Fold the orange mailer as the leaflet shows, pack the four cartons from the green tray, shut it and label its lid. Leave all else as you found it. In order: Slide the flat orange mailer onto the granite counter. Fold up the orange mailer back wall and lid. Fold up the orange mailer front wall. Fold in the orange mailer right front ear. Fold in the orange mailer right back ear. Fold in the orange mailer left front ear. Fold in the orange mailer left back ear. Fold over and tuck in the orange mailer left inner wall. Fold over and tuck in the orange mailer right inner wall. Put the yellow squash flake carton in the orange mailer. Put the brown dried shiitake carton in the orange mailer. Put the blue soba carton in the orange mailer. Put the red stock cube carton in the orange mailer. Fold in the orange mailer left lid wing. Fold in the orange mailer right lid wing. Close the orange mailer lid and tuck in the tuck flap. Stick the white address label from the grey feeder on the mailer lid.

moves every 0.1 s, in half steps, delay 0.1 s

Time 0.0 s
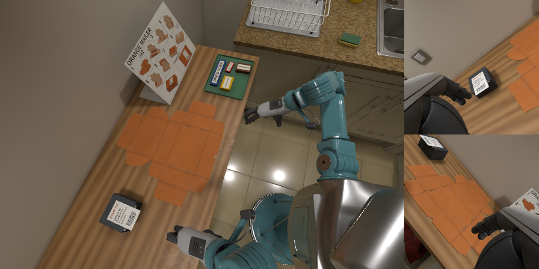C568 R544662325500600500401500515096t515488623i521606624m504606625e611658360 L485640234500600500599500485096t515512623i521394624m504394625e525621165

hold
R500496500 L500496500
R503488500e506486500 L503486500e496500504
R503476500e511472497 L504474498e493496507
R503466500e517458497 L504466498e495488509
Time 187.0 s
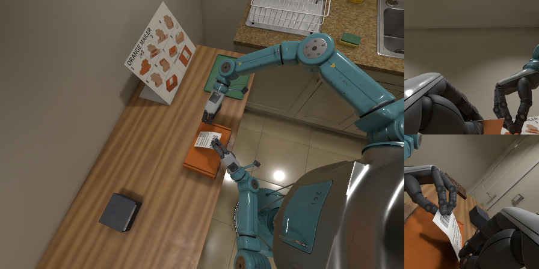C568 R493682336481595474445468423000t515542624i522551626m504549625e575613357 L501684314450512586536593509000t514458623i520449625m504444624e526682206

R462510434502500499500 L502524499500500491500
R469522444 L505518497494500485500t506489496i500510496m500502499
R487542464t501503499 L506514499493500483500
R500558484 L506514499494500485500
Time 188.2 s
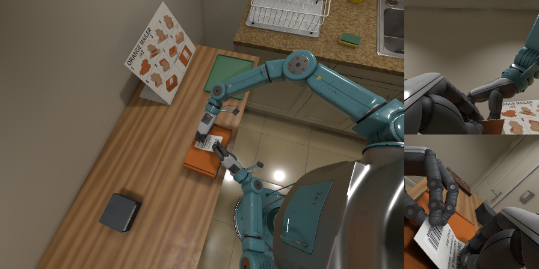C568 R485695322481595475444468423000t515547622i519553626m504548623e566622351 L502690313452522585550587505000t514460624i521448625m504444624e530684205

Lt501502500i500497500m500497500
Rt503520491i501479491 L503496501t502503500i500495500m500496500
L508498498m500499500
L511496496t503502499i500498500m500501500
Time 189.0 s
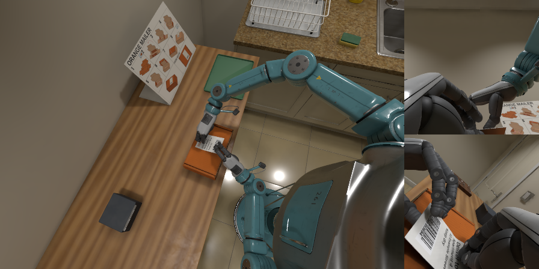C568 R486695322481595474445468423000t516548622i523552626m505548623e566622351 L505689312452522585550587506011t510469624i521443625m504441624e531685203

L524490485t508494498
Lt508493498
Lt508493498
Lt505495499
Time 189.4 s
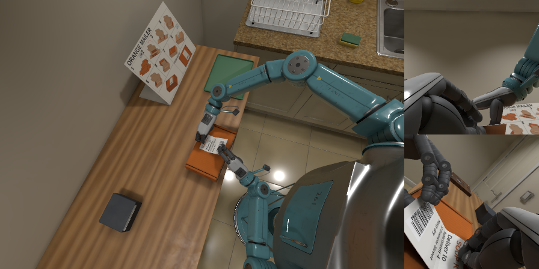C568 R485695322481595474444468423000t515549622i523552626m505547623e566622351 L508688309452522585550587505007t516464623i521443625m504441624e532686200

L500500500
R502522504 Lt501498500
R500526504
L500502500t500502500i500496500m500499500
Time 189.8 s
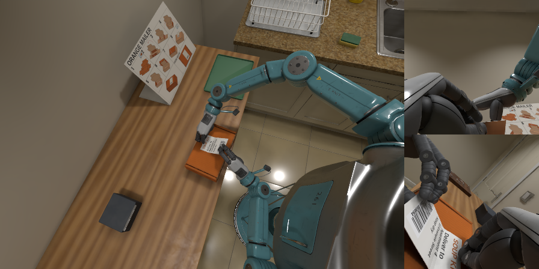C568 R485695322481595474444468423000t515549622i523552626m505547623e566622351 L509687309452522585550587505004t518462623i521443625m504441624e532686200

R498528505 L504502498t498504501m500498501
L506502499t497506501i500496500m500498501
R498526505 L506502499t497505501
L506502499t498504501i500498500m500498500
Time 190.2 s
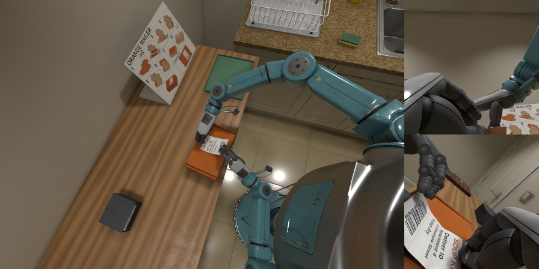C568 R485695322481595474445468423000t515549622i523552626m505547623e566622350 L510687308452522585550587505011t516466624i521439625m504439625e533686199

L507502496
L507502496t500502500i500498500m500498500
L507502496
L506502499e496500497
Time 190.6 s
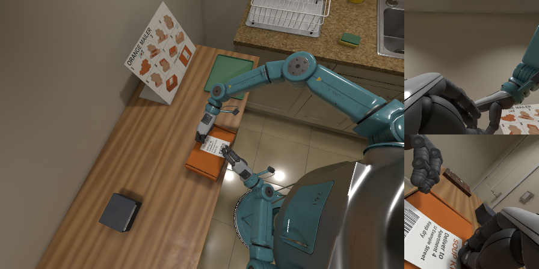C568 R485695322481595474445468423000t515549622i523552626m505547623e565622350 L513687307452522585550587506017t515469624i521437625m504437625e534687198

Le496498500
hold
hold
hold
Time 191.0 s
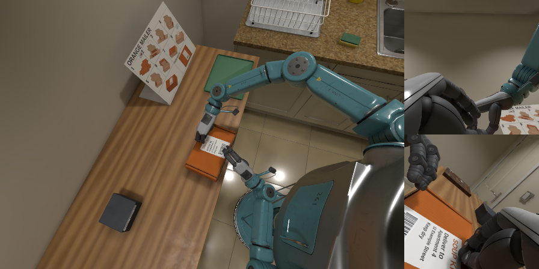C568 R485695322481595474445468423000t515549622i523552626m505547623e565622350 L514687307452522585550587506018t515469624i521437625m504437625e534687198

hold
hold
L494504506
hold
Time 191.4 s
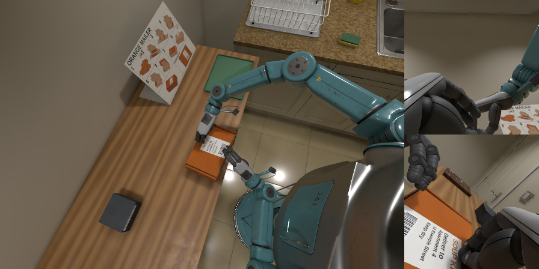C568 R485695322481595474445468423000t515549622i523552626m505547623e565622350 L514687307452522585550587506018t515469624i521437625m504437625e534687198

L493502504
hold
hold
hold
R498502505 L488486461t500503500i500497500m500497500
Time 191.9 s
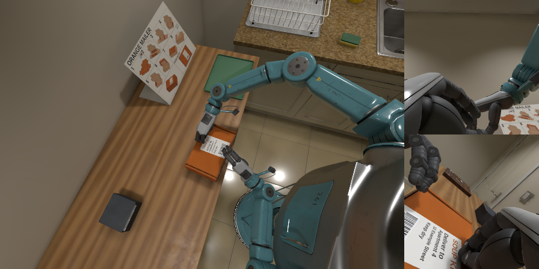C568 R485695322481595474445468423000t515549622i523552626m505547623e565622350 L513688307452522585550587506018t515469624i521437625m504437625e534687198

R505482502 L476470419
R539480483502506499500 L472464403t500506500i500495500m500494500
R579486461500510500500 L475466409t500501500i500499500m500499500e470488407
R582504462498510501500 L473470410t500505500i500495500m500495500e466480409
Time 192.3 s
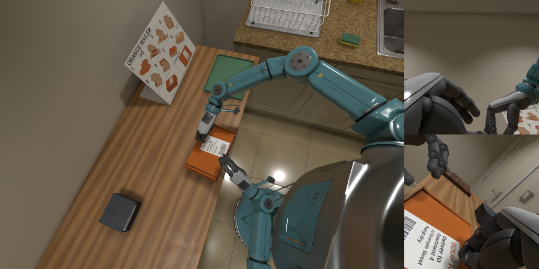C568 R488693321482595476443469424000t515548622i523552626m505547623e569618353 L509683294452523585550586505025t515473624i521433625m504433625e530687184

R551520477500506500500 L464474406t500502500i500498500m500498500e468472404
R520524487 L456476399t500506500i500494500m500494500e469464398
R506516494 L455476397t500503500i500497500m500497500e469454398
R504500498 L467480420t500506500i500495500m500495500e477458421
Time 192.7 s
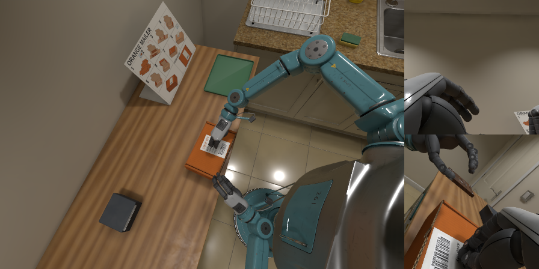C568 R499695315480595477439469427000t515548622i523552626m505547623e579616359 L502677274453523585550586505033t515477624i521429625m504429625e524681164

R504488498 L481488453i500496500m500496500
R517480493 L492496482
R539484483 L497500495
R546502479
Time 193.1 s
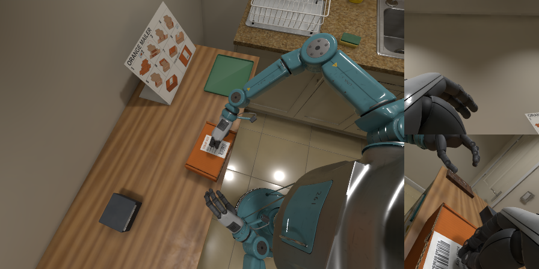C568 R501693314480595477439469427000t515548622i523552626m505547623e580614359 L497674262453522585550586505043t515482624i521424625m504424625e520675152

R533520484
R517526493
R505518497
R502502499t502514493i497484493m500497499
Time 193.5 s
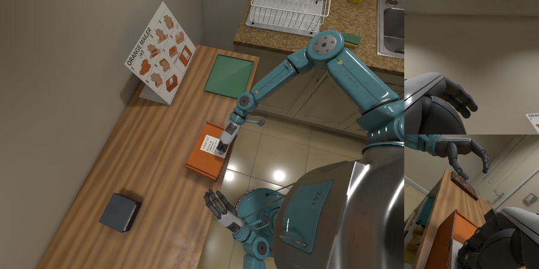C568 R508695311480595477440469427000t515548622i523552626m505547623e584615361 L497674262452522585550587505044t515482624i521424625m504423625e520675152

R503494501t503518491i496481492m500495498
R500478500
R498460501t502517491i495483492m500495497
R503448514500502500500t502514493i496487493m500497498
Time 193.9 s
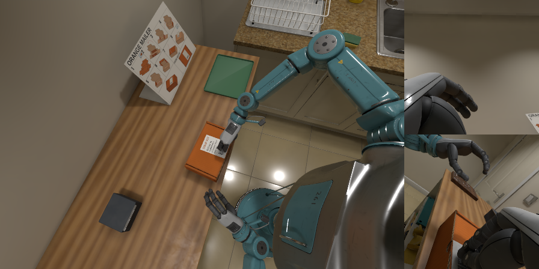C568 R508694311480595477440469426000t515548622i523551626m505547623e585614361 L497674262452522585550587505044t515482624i521424625m504423625e520675152

R508442535t502506498i497493497m500500499
R514448563501502497500t501493502i499502499m500508502e539468508
R517460589503502496500t501487503i501507501m500509502e551488513
R521470605504504495500t500488502i500504499m500509502e555508513 Le499504498
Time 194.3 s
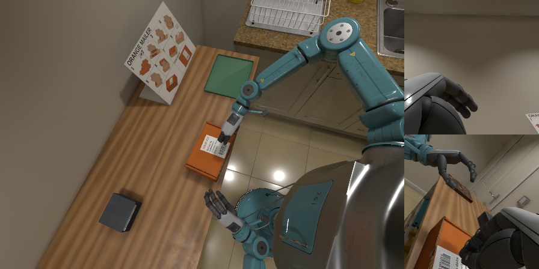C568 R510682318480595477439470427000t515548622i521554626m504548623e590606362 L497674262452522585550587505044t515482624i521424625m504423625e520675152

R523472608504504495500t500488501i500505499m500509501e554518511 Le500500500
R523472608504504495500t500495500i500502499m500505500e542512506
R523474608504504495500t500495500i500505500m500505500
R519478588t500495500i500504500m500505500
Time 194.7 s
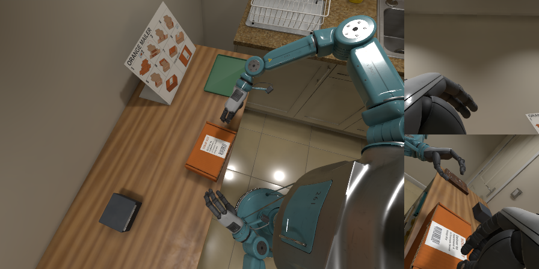C568 R515676340482596480436474428010t515534624i522559625m504559625e601608365 L497674262452522585550587505044t515482624i521424625m504423625e520675152

R510486556502502499500t500491500i500509500m500509500
R505494527
hold
hold
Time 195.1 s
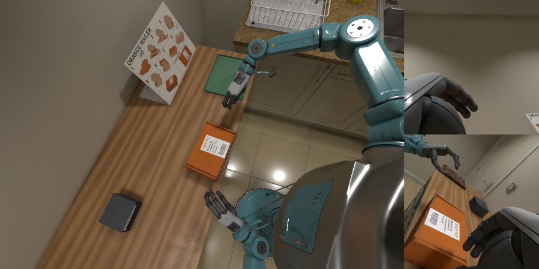C568 R518673354483597482434475429026t515526624i522568625m504568625e603608365 L497674262452522585550587505044t515482624i521424625m504423625e520675152

R498500501
hold
hold
hold
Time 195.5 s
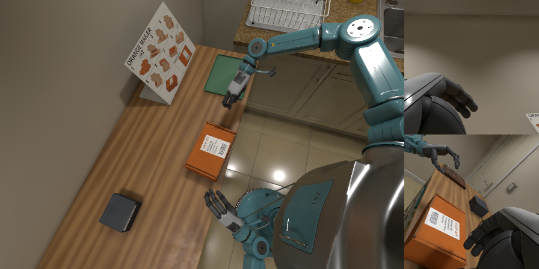C568 R518673354483597482434475429030t515525624i522569625m504569625e603608365 L497674262452522585550587505044t515482624i521424625m504423625e520675152

hold
L502500499
L503498496
hold
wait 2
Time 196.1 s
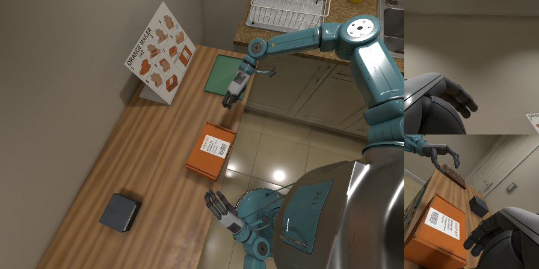C568 R518673354483597482434475429030t515525624i522569625m504569625e603608365 L498674262452522585550586505044t515482624i521424625m504423625e521675152

hold
hold
hold
hold
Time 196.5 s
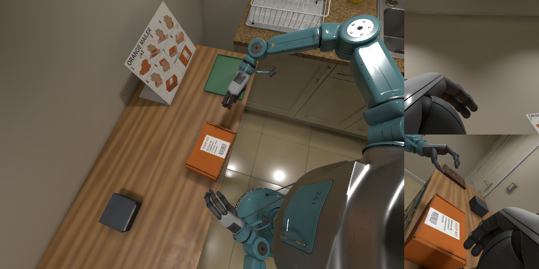C568 R518673354483597482434475429030t515525624i522569625m504569625e603608365 L498674262452522585550587505044t515482624i521424625m504423625e521675152

hold
hold
hold
hold
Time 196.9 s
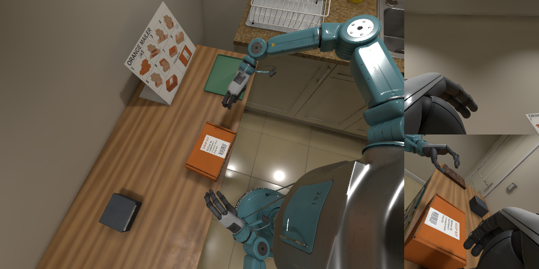C568 R518673354483597482434475429030t515525624i522569625m504569625e603608365 L498674262452522585550587505044t515482624i521424625m504423625e521675152

done
